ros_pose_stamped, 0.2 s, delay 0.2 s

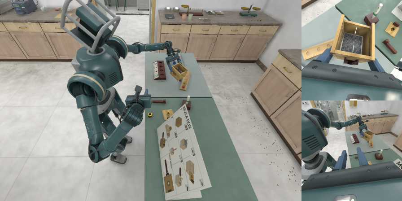R 336 -179 388, -3 96 -27, 98 8 17, 31. L 508 375 173, 46 -41 -79, -69 -72 -3, 93. Base. Camera 456 -687 894, -10 67 -74, 98 17 2
right_pose: {position: {x: 0.3360, y: -0.1792, z: 0.3883}, orientation: {x: -0.501, y: -0.620, z: -0.458, w: 0.394}}
right_gripper: {position: 0.0312}
left_pose: {position: {x: 0.5081, y: 0.3753, z: 0.1725}, orientation: {x: 0.875, y: -0.358, z: 0.306, w: 0.109}}
left_gripper: {position: 0.0927}
base: {forward: 0.0000, left: 0.0000, turn_left: 0.000}

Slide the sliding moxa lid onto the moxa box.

right_pose: {position: {x: 0.3505, y: -0.1200, z: 0.3547}, orientation: {x: -0.417, y: -0.732, z: -0.405, w: 0.355}}
left_pose: {position: {x: 0.5035, y: 0.3427, z: 0.1623}, orientation: {x: 0.844, y: -0.444, z: 0.272, w: 0.131}}
left_gripper: {position: 0.0829}
base: {forward: 0.0000, left: -0.0001, turn_left: 0.000}
